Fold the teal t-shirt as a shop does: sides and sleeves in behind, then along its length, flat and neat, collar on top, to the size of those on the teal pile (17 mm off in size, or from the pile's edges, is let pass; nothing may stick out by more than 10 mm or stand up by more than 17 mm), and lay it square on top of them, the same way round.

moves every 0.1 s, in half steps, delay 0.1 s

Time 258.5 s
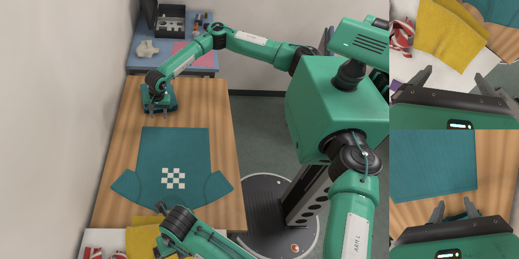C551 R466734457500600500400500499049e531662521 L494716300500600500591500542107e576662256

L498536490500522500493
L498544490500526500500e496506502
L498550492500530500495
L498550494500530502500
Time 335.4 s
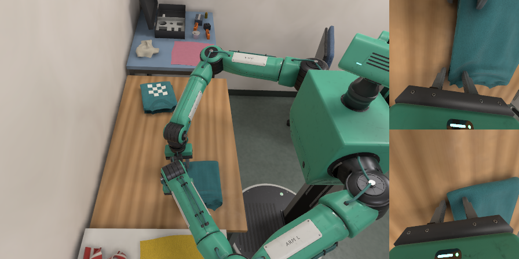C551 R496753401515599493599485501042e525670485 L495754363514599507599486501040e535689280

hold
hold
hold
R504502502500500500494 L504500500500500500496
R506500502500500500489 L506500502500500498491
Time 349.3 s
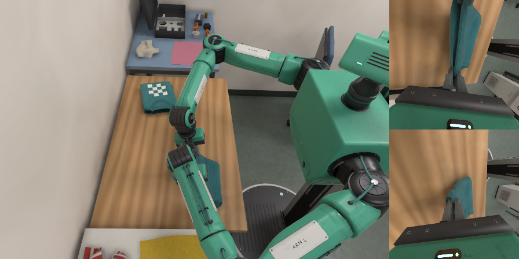C551 R511728401530595493595470501005e527660490 L510728363529595507596470501008e534681277

R524466499498500508500 L526466501500500508500
R526466501500500508500 L528466499500500508500e502480490
R528466501500500510500 L528468499498500508500e502478488
R526466501500500510500 L526468499498500510500
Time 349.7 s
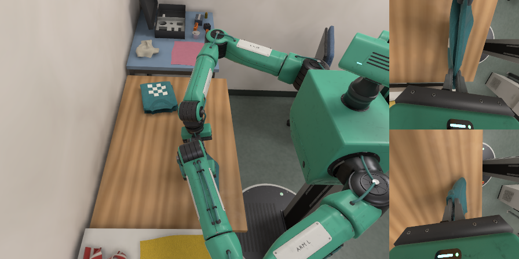C551 R516721401524597493597476501004e528655493 L516721363524597507597476501008e535677274

R520464499500500510500 L522466501500500510500
R512464500500500510500 L512464500500500510500
R504460500500500510500 L504462500500500510500
R500460500500500510500 L500462500500502510500
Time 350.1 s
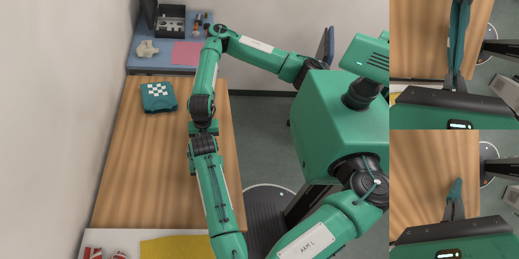C551 R520715401518598493598482501004e529650495 L519715363517598507598483501008e535673272

R500460500500500510500 L498460500500500508500
R498462500500500508500 L498460500498500508500
R498462500498500508500 L500464500498500508500
R498468500498500508500 L500470500500500508500
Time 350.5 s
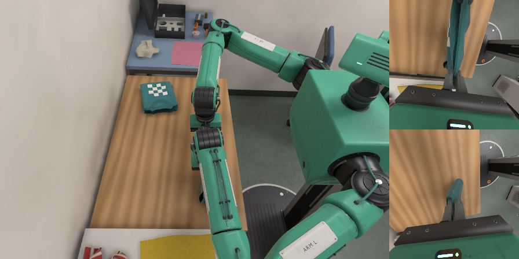C551 R519706401511599493599489501004e530645496 L518706363510599507599490501008e535669272

R500476502500500506500 L500476500500500506500
R500486502 L500486500
hold
hold
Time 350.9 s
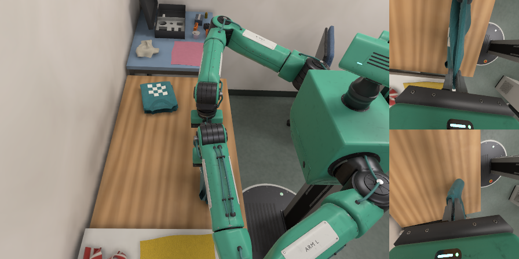C551 R519702401508599493600492501004e531642496 L518703363507600507600493501008e535666272

R502500500
hold
hold
hold
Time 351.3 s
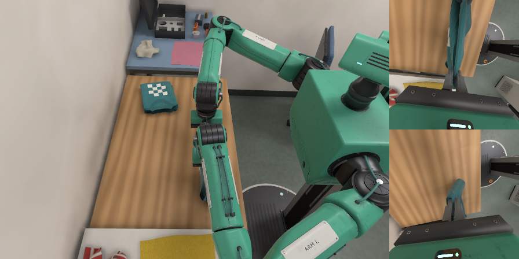C551 R518702401508599493600492501004e531642496 L518703363507600507600493501008e535666272

L502498498
hold
hold
hold
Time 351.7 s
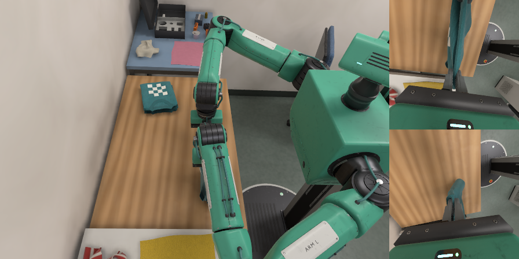C551 R518702401508599493600492501004e531642496 L518703363507600507600493501008e535666272

hold
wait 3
B501495499
B502486498
B503474496
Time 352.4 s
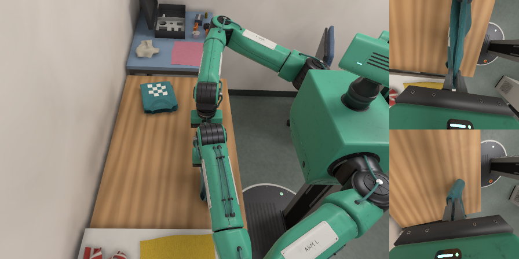C551 R518702402508599493600492500004e531642497 L518703364507600507600493501008e535666272

B504463495
B505453493
B506446492
L502498502 B506440491
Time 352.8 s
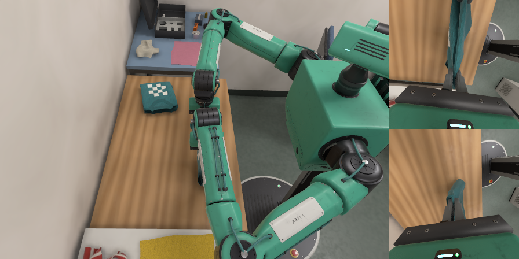C551 R517702421508599493600492499004e531642513 L515703383507600507600493499008e531666288

B507434490
B507431489
B508430489
B508432490
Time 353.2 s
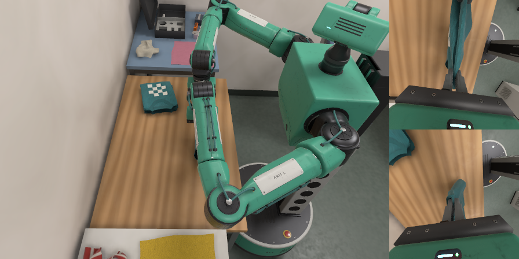C551 R515702451507599493600492496004e531642542 L512703413507600506600493496008e525666318

B507435490
B506440490
B506447492
B505456493
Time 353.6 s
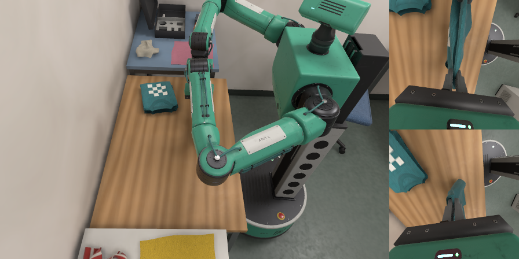C551 R513702482507599492599492493004e533642573 L510703444508600506600493493008e520666348

B504466495
B503477496
B502488498
hold
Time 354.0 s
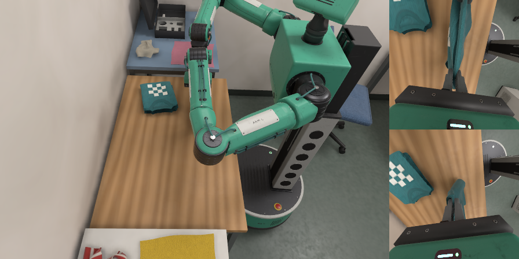C551 R513702497507599492599492492004e534642589 L509703459508600506599493492008e518666365

hold
hold
R502498502500500502500
hold
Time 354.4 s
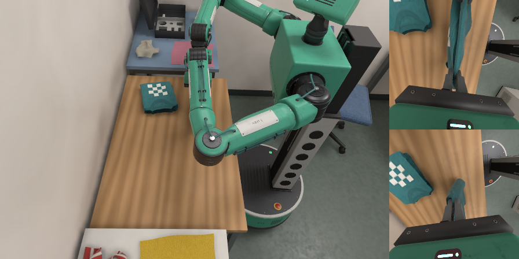C551 R513702496507599492599492492004e534642590 L509703458508600506599493492008e517666366

hold
hold
hold
hold
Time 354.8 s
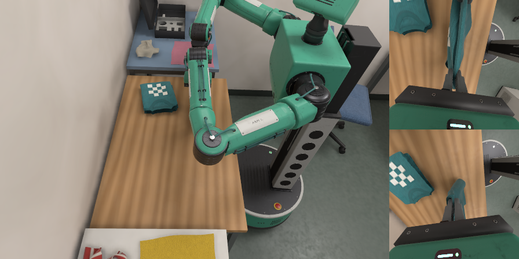C551 R513702496506599492599493492004e534642590 L509703459508600506599493492008e517666366

hold
hold
hold
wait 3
R492498508500498502500 L496498510500498502500
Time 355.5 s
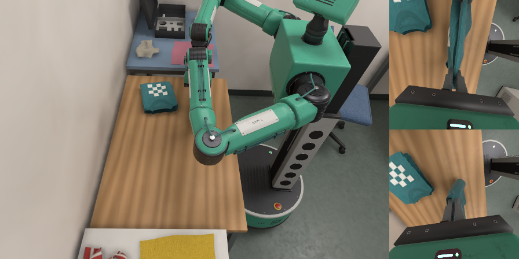C551 R513702496506599492599493492004e534642590 L509703459508600506599493492008e517666366

R483496517500496502500 L491496518500496502500
R471494527500494504500 L483494531500494504500
R463492531500492506500 L479492537500492504500
R457492534500492506500 L475492539500492506500
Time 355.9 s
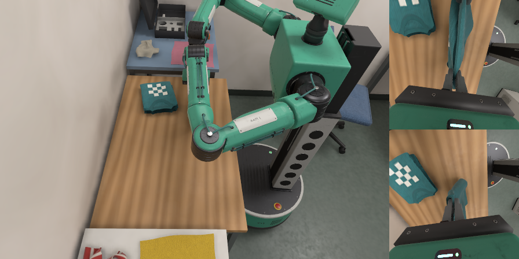C551 R508701500505600492600495495004e535642592 L506702463506600506600495495008e516666370

R453494536500492506500 L471494539498492506500
R449494536500490506500 L465494537498490506500
R449494534500490506500 L465494537500490506500
R449494530500490506500 L463494533500490506500
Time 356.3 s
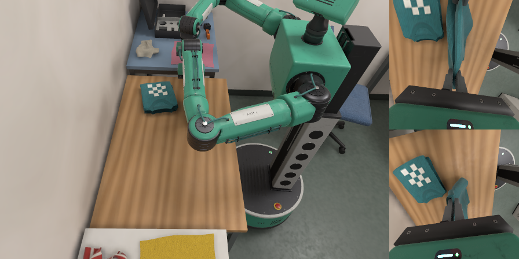C551 R498700507502600492600498502004e537643595 L499701471502600505600498502008e512664378

R449496528500490508500 L463494529500490508500
R449496528500490508500 L463496527500490508500
R449496528498490508500 L461496527500490506500
R449496526498490506500 L459496525500490506500
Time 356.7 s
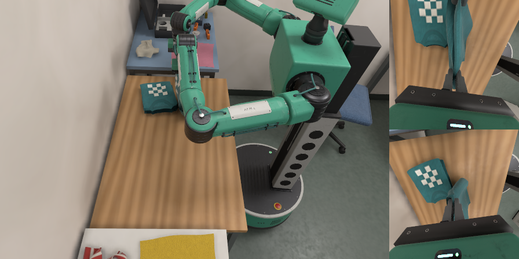C551 R488700513499600492600502508004e538644596 L492701477497600506600502508008e510663385

R449496524500490506500 L459496525500490506500
R451496522500490506500 L459498523500490506500
R451498520500490506500 L459498521500490506500e493490532
R451498522500490506500 L457496520500490508500e495488526
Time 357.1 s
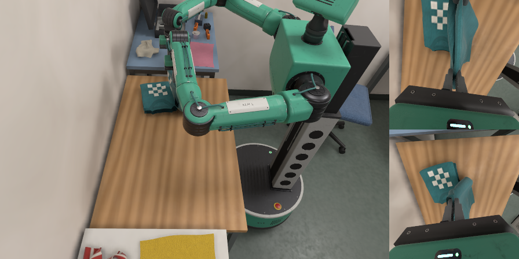C551 R476699519495599491598506516004e537646596 L482700483494600505599506516008e508662392

R449498522500490508500 L455496520500490508500
R449498520500492508500 L455498518500490506500
R449498518500492508500 L455498518500492506500
R449498516500496508500e487502482 L452498514498496508500
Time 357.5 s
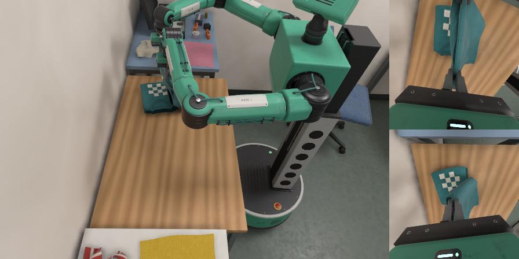C551 R464700523492599490597510523004e536647594 L472700487489599504597510523008e507660398

R446500512498498508500e485500479 L450500512498498510500
R444500508498500508500 L448500508498500510500
R444502502498500510500 L446502502498500508500
R444504498498500510500 L442504498498500508500
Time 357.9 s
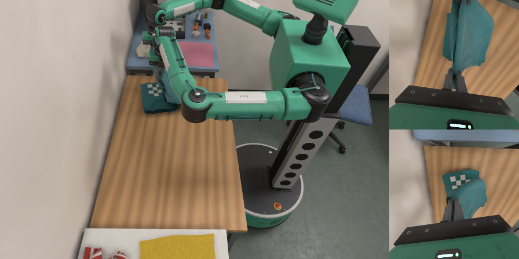C551 R453700526487599489596515524004e533647590 L461701489483599502596516524008e507659404

R442506496498500508500 L440506496500500508500
R442506492498500508500 L440506494500500510500
R442506490498500510500 L440506490498500510500e499498522
R444506488500500510500 L442506488498500508500e499496524
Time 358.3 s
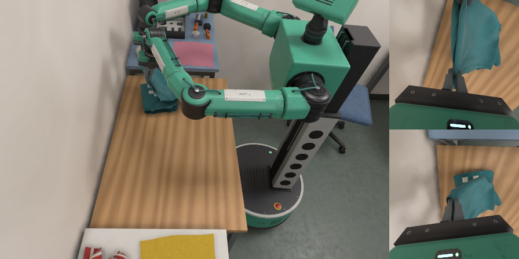C551 R440702525482598487595521524004e529649584 L448703488478598501595521524008e507659408

R450506490500500508500 L446504490498500508500e501496524
R460506489500500506500 L456504490
R472504491498500506500 L468502493500500506500
R486500494 L486500494500500504500
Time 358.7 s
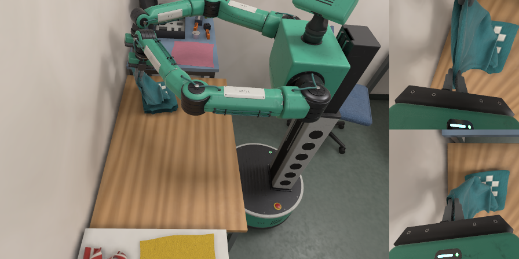C551 R429704523478597487594525524004e525651575 L437704486475597500594525523008e506658412

hold
hold
hold
L502498500
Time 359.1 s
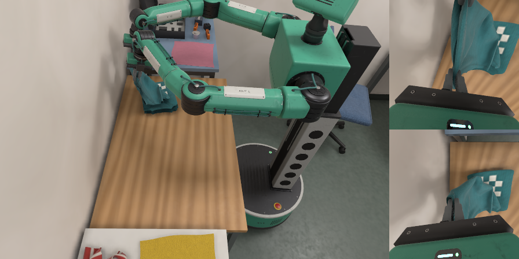C551 R428704522476596486594526523004e524652574 L436705486473596500594526523008e506658412

hold
hold
R502496498500500500500
hold
hold
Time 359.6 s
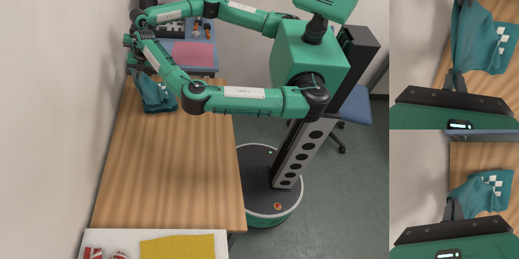C551 R428704522477596486594526523004e524652574 L436705486473596500594526523008e506658412

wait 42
R508486502 L508486502
R514474506 L516474505
R520460509 L524460509
R526452511 L528454509
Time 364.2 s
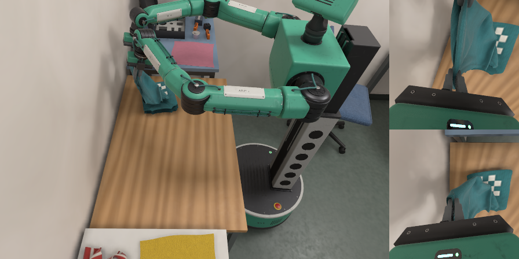C551 R429702523477596486594526523004e525650575 L436703487473596500594526523008e506657412

R528444509 L530446509
R530440507 L530442505
R530442503 L528442501
R528440499 L526440497
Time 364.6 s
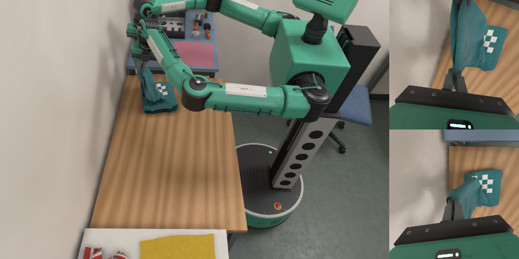C551 R434691525476596486594526523004e528645580 L442692489473596500594526523008e507652412

R528438493500502500500 L524440493500502500500e502468498
R530434487500506500500 L522436489500506500500e504462494
R531432485500510500500 L519430483500510500500
R531428481500510500500 L519428479500510500500
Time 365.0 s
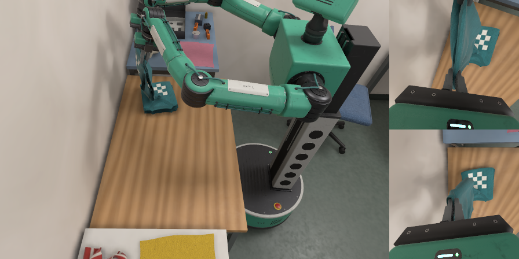C551 R440679524476596487594526521004e530639583 L447680488473596501594526522008e507646409

R529430479500512500500 L517432477500510500500
R529440477500512500500 L515442475498512500500
R527456477500512500500 L509458472500512500500
R525474475500512500500 L507474470500512500500
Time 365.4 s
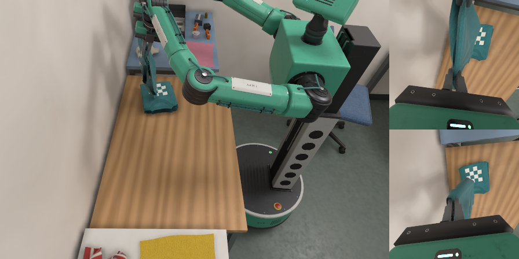C551 R446665521475596489596526514004e532632582 L450666484473596503596526514008e509639406

R521488465500512500500 L503488464500512500500
R517496457500512500500 L498494456500514500500
R512498446500514500500 L492498446500514500500
R506496438500514500500 L488500438500514500500
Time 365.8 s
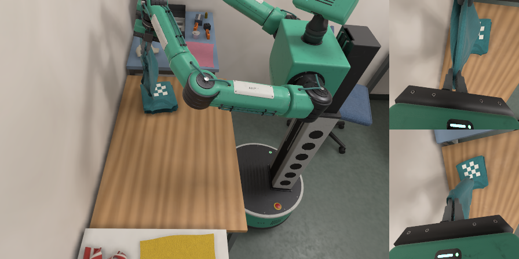C551 R450662514474596491596526505004e532629580 L450663477474596505596526505008e509639399

R502496434500514500500 L486498434500512500500e506504456
R500498434500512500500 L484498435500512500500e507502460
R500498444500510500500 L486496446500510500500e507504468
R499498460 L491498460500508500500e503506480
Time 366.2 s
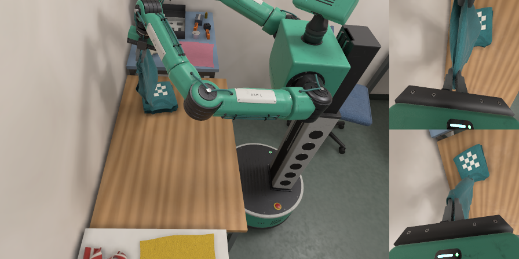C551 R450662501474596494597526496004e528627570 L447663464474596508596526496008e511640388

R499496480498504502500 L495496480
R502498494
R504498502
L504498502
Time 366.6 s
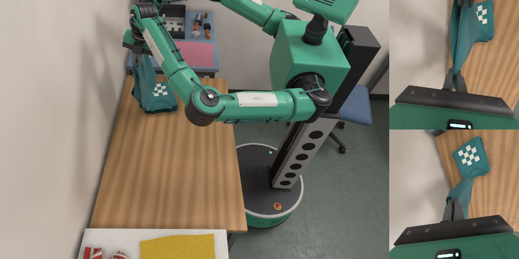C551 R449662495473596495596526493004e527626566 L445663458475596509596526493008e512641385

hold
hold
hold
L502498500
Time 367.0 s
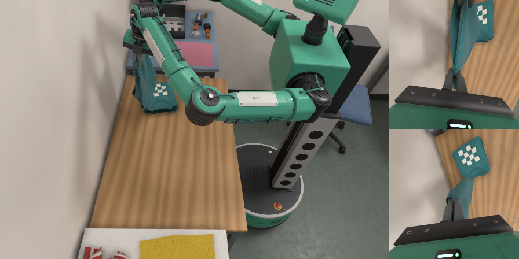C551 R449662495473596494596526493004e527626566 L445663458475596509596526493008e512641385

hold
hold
hold
B499506501
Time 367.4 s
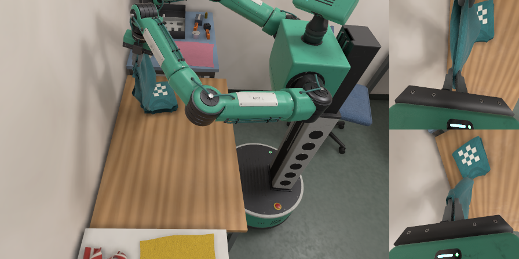C551 R449662496473596494596526493004e527626566 L445663458475596509596526493008e512641385

B497517504
B495531506
R504496486502500500500 B494543509
B492553512
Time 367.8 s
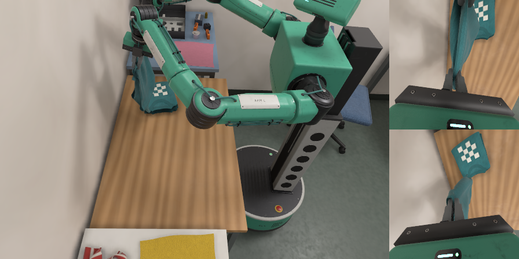C551 R450662489474596493596526493004e526626559 L446663452475596508596526494008e513641377

B491559514
B490563514
B490565514
B490563514
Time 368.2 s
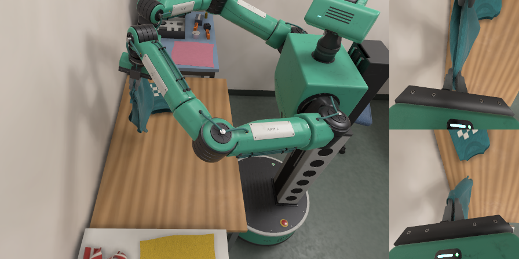C551 R451662456474596493597526497004e525626530 L448663419474596507597526497008e519641349

B491557513
B492549511
B494540509
B496528506
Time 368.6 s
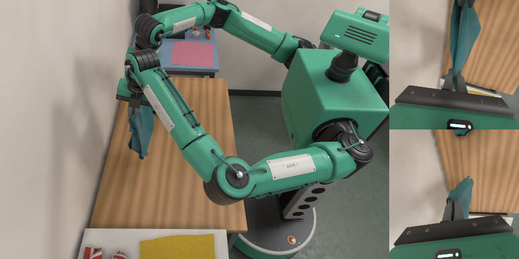C551 R454662425474596493597526501004e525626502 L453663387474596507597526501008e525641320

B498514504
hold
hold
hold
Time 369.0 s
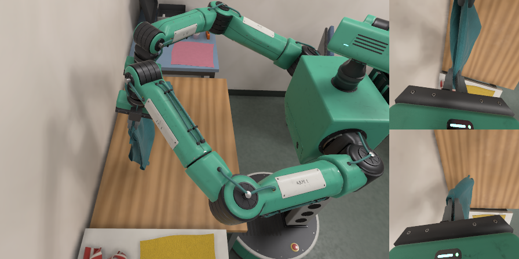C551 R455662415474596492597526502004e525626493 L454663378474596506597526502008e528641312

hold
hold
hold
hold
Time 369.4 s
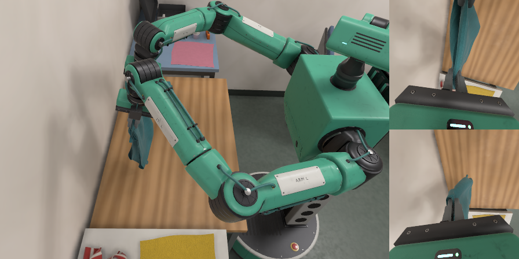C551 R455662416474596492597526502004e525626493 L454663378474596506597526502008e528641312

hold
hold
hold
R490498494500498502500 L488498494500500502500
